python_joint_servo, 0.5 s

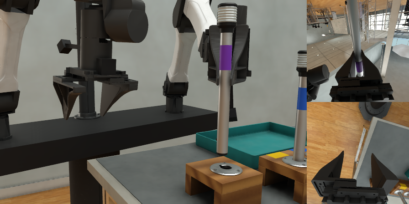R joints 19 21 84 79 91 19, 350 -188 139, -5 -3 -100, 0 100 -3, 75. L joints 26 32 94 -35 63 -1, 580 -42 211, 60 -80 -3, 80 60 1, 18. Camera 918 -444 260, -79 59 -16, 60 80 0
right.servo_j([0.330, 0.365, 1.462, 1.372, 1.585, 0.329])
right.gripper.move(0.075)
left.servo_j([0.458, 0.564, 1.649, -0.612, 1.097, -0.019])
left.gripper.move(0.018)

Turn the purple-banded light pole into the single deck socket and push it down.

left.servo_j([0.445, 0.579, 1.662, -0.641, 1.097, -0.022])
left.gripper.move(0.008)
